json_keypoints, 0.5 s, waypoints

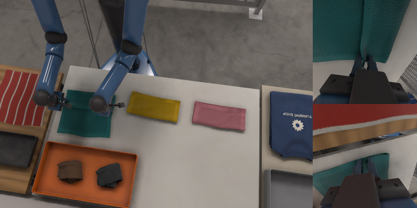R 474 -178 863, -23 0 -97, -97 0 23, 20. L 469 76 863, -23 1 -97, -97 0 23, 20. Base. Camera 797 390 2039, -31 -6 -95, -14 99 -1
{"right": {"points": [502.2, -177.8, 979.4, 493.5, -177.7, 858.0, 454.5, -177.6, 867.4]}, "left": {"points": [496.3, 75.5, 979.5, 449.1, 76.1, 867.4, 487.9, 76.1, 858.2]}, "base": [0.0, 0.0, 0.000]}

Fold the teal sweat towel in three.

{"right": {"points": [516.5, -178.3, 982.7, 525.1, -178.1, 861.3, 485.2, -178.0, 865.1]}, "left": {"points": [511.0, 76.4, 982.9, 479.8, 76.5, 865.3, 519.5, 76.5, 861.5]}, "base": [-0.1, 0.0, 0.000]}
